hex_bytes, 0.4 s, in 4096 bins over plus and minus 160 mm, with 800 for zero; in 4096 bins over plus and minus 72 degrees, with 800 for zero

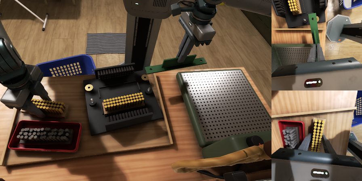R -286 550 250, 0 100 0, 10 0 100, 49. L 216 428 425, 0 100 0, -28 0 96, 5. Base. Camera 590, 8 85 53, 100 -10 0

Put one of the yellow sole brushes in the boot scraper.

7EC80A585800800800B1E800800800800800800FFF800800800
